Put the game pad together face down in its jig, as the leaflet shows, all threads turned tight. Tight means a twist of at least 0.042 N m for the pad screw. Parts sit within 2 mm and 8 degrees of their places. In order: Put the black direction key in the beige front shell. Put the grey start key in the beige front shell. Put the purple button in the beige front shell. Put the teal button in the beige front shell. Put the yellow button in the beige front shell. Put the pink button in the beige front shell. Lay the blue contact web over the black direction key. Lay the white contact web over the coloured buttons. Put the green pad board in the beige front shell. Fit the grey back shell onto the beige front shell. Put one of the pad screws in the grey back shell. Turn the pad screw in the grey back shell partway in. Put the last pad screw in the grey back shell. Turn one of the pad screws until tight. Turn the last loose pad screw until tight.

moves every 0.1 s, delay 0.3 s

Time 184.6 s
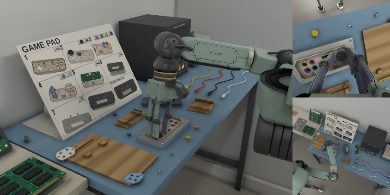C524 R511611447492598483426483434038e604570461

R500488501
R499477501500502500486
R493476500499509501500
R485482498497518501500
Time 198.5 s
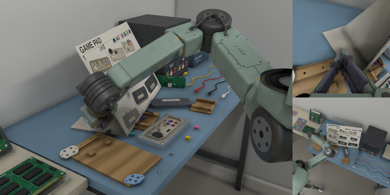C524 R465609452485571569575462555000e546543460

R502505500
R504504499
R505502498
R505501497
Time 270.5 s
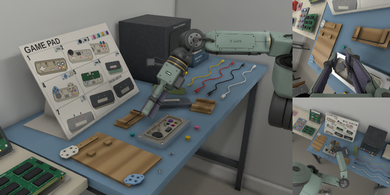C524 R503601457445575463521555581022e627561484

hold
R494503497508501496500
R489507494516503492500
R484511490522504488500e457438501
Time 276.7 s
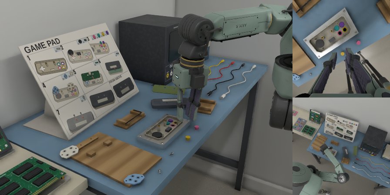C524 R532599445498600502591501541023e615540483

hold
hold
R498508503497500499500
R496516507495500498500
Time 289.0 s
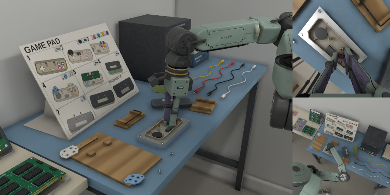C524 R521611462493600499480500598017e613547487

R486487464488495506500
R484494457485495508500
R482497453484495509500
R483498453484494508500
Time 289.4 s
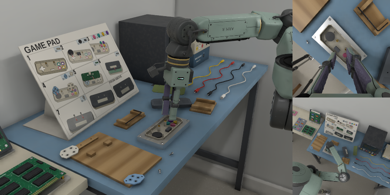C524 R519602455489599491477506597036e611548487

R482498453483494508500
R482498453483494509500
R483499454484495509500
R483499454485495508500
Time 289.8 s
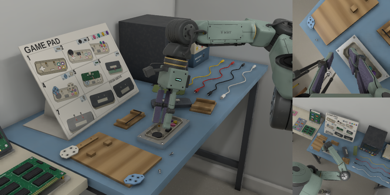C524 R512600436480593469468524592042e605558491

R485499462487495507500
R488499469489496506500
R493500481493498504500
R496500490496499502500
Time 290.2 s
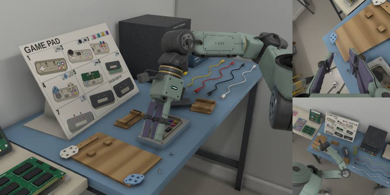C524 R504600417473581448458539582042e597568494

R498500497
hold
R500500500
hold
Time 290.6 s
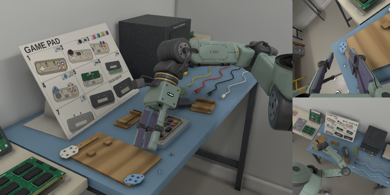C524 R502600410471575440453544577042e594572495

R500500499501500500500
R496504494509500496500
R492508489517500492500
R488511484524500488500
R487513481528500486500
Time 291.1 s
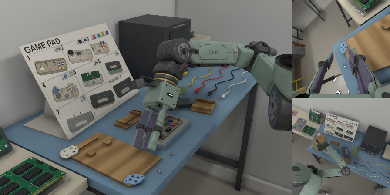C524 R501600409473578443454541579042e591568495

R486513480529500486500e413449466
R486514482527500488500e413481463
R489516486522500490500e428500468
R493517490516500493500e449508476
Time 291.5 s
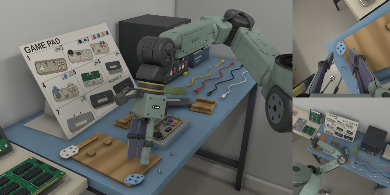C524 R496605402489597476459517590042e560542486

R497515494508500497500e473509487
R499512498
R500507500
hold
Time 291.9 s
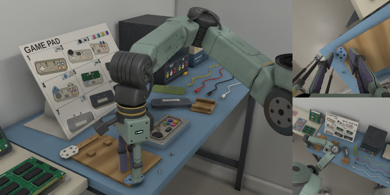C524 R492612397500600500460500592042e538544475

hold
hold
R500500500500500500488
hold
hold
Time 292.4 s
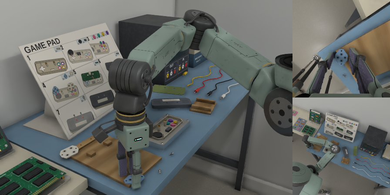C524 R492614397500600500460500592042e537545475

hold
R500498500
R500487501
R501477503500498500495
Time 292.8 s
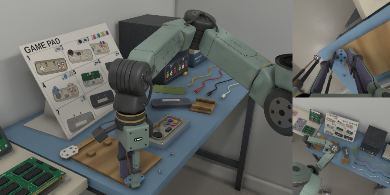C524 R492614397500600500460500592034e537545475

R504478509500488500500
R507487517500476500500
R509494524500468499500
R510498526500465499500
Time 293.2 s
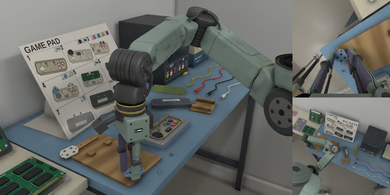C524 R493607399499600500455500589033e540542476

R510500526500464500500
R511501527501463500500
R511500527501464500500
R510500528500464500500
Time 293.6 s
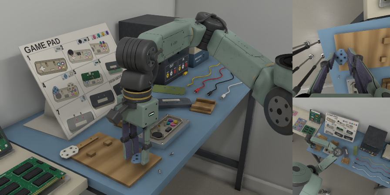C524 R497605409500600499418500557033e549549483

R511500528500464500500
R511501529501463500500e528511511
R511500528501463500500e529503508
R511500528501463499500e532495507
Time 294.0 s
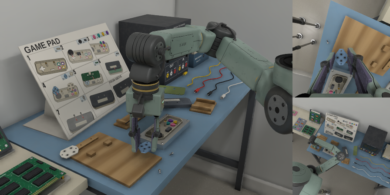C524 R501605421499600499400500509033e559558489

R511500529500463500500e533496505
R511500529500464500500e531503505
R511500530500464500500e532499503
R510501528501465500500e528501502
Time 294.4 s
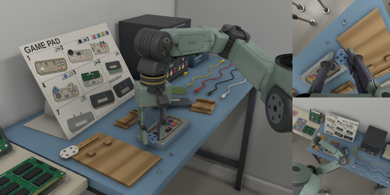C524 R506605432500600500409500458033e572558493

R508504523501471500500e521507502
R506507516501479500500e513512502
R502506508500489500500
R501502502
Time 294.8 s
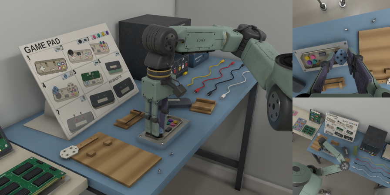C524 R510606444499600500438499421033e584560494

hold
hold
R499504500
R499508500501500500500
R499508500
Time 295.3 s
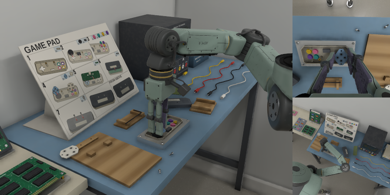C524 R511607446499600500446499416033e586562494

R500506500
hold
hold
hold
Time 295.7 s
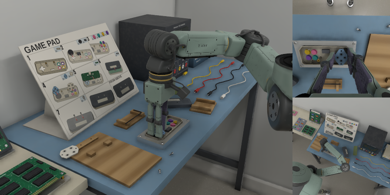C524 R510610446500600501446500416033e585563494

R500500500500500500510
R500500500500500500503
hold
hold
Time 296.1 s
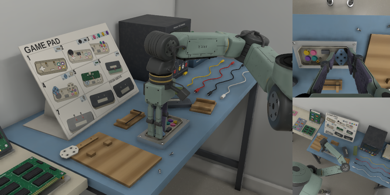C524 R511610446499600500446500416034e586563494

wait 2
R500488500
R498478499499502500510e500480497
R491477497496510503500e500480496
R483486494493520506500
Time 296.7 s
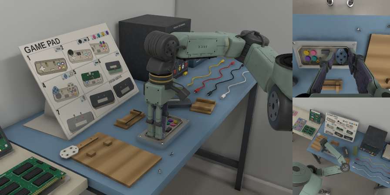C524 R511610446500600500446500416037e586562494

R478493492491528508500
R475497490489531509500
R474499489489532510500
R473500489489533511500
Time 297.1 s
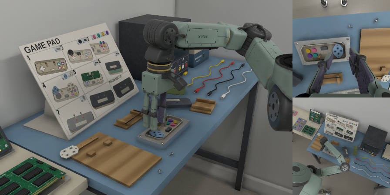C524 R506602444494600494431491428047e586558494

R474500489489532511500
R473499488488533511500
R474500488488532511500
R474500488489532510500
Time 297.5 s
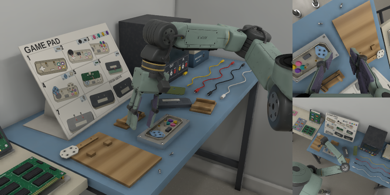C524 R495601440475596487409472469047e586560494

R474500487489533511500
R474500487489533511500
R474500486488533511500
R473499486488532510500e470499497
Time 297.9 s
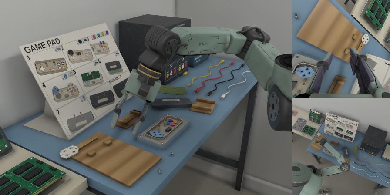C524 R482601434453588489413456523047e584559494

R474500487489531510500e465501496
R475500488490529510500e462502494
R483500491493521507500
R490500494496513504500
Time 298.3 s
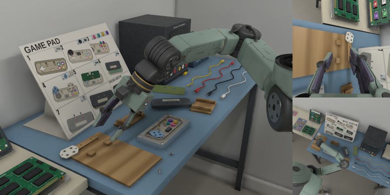C524 R473601429440580499437453562047e572558493

R496500498498506502500
hold
hold
R493503501500501490500
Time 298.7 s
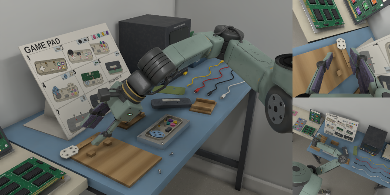C524 R466601426434575509460455580047e563558491

R485506501501502479500
R479509499501502471500
R477510499501502468500
R477510500501502467500
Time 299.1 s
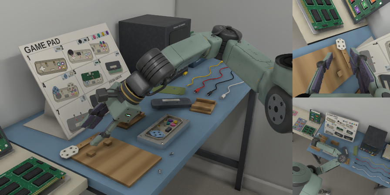C524 R464602426441580510458458581047e556555488

R477510500501502468500
R480513499500502472500
R484515500500502478500
R491515502501501488500
